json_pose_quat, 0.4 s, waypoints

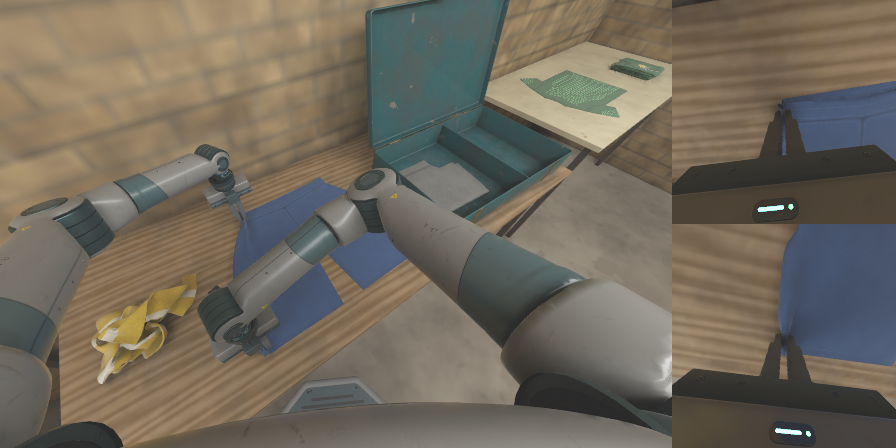R 296 165 15, 2 -2 -100, 50 -87 3, 11. L 720 272 15, 1 -3 -100, 50 -87 3, 6. Base. Head -5 52. Camera 129 -4 713, 61 -6 -79, -9 -100 0
{"right": {"position": [0.296, 0.165, 0.015], "rotation": [0.012, 0.966, 0.259, 0.006], "gripper": 0.011}, "left": {"position": [0.720, 0.272, 0.015], "rotation": [0.014, 0.966, 0.256, 0.004], "gripper": 0.006}, "base": [0.000, 0.000, 0.000], "head": [-0.089, 0.908]}

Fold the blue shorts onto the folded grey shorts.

{"right": {"position": [0.300, 0.160, 0.012], "rotation": [0.013, 0.966, 0.259, 0.005], "gripper": 0.004}, "left": {"position": [0.723, 0.267, 0.013], "rotation": [0.013, 0.966, 0.256, 0.004], "gripper": 0.007}, "base": [0.000, 0.000, -0.001]}
